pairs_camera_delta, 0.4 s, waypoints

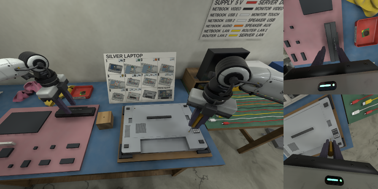R 224 126 441, 0 71 71, 90 31 -32, 17. L -377 68 546, 0 71 71, -6 -71 71, 46. Base. Head 0 45. Camera 1335, 0 -71 -71

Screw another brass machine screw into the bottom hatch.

R: position x=+0 y=+5 z=+3 rotation rx=-0.1 ry=+39.0 rz=+39.1 grip=-17 | L: position x=+0 y=-1 z=+0 rotation rx=+0.1 ry=+0.1 rz=-0.1 | base forward=+0 left=+0 turn_left=+0.0 | head pan=-0.1 tilt=+0.0
